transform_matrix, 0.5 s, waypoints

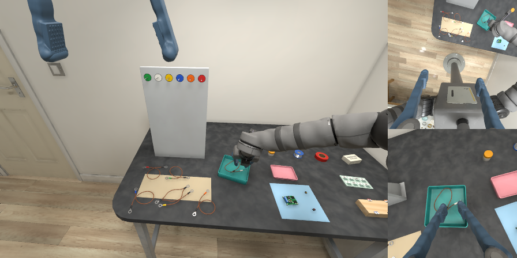R 656 -290 864, 47 -17 -86, -34 -94 0, 28. L 334 66 1411, 0 -1 -100, -13 -99 1, 124. Camera 108 -9 1445, 82 -8 -56, -10 -100 0
right matrix: 0.812 -0.341 0.474 0.656 -0.297 -0.940 -0.168 -0.290 0.503 -0.004 -0.865 0.864; gripper: 0.028
left matrix: 0.991 -0.132 0.000 0.334 -0.132 -0.991 -0.009 0.066 0.001 0.009 -1.000 1.411; gripper: 0.124

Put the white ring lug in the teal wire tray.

right matrix: 0.815 -0.343 0.467 0.636 -0.298 -0.939 -0.170 -0.282 0.497 -0.001 -0.868 0.952; gripper: 0.064
